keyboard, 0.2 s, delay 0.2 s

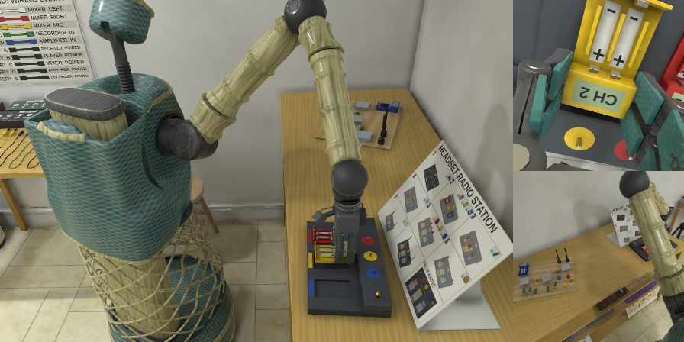R 192 828 818, 1 100 1, 9 -1 100, 55. Base. Camera 901, -3 57 82, 100 5 0

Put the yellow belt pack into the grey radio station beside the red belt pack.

> a1 r1 w1 x8
